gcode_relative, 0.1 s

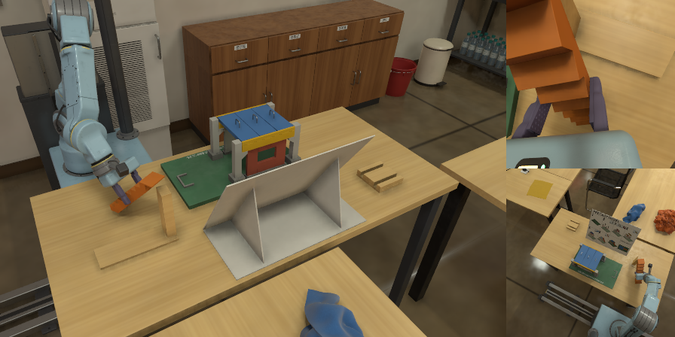R 541 35 97, 48 27 -84, 50 -87 1, 50. Base. Camera 1395 -99 809, -68 41 -60, 50 86 2

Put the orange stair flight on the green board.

G91 G1 X0.1 Y2.1 Z5.9 A0.3 B0.2 C0.5 S40.0
